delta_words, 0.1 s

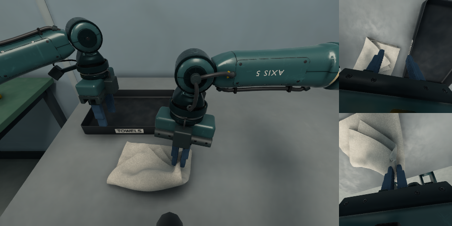R 22 328 223, -9 99 -14, 98 6 -20, 8. L -176 307 357, 1 100 -6, 9 6 99, 54. Base. Head 0 40. Camera 1253, 0 64 77, 100 0 0

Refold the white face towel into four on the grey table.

R left 2 down 5 near 25 tipnear 2 cw 1 tipright 1 close 1 L right 0 B500500500
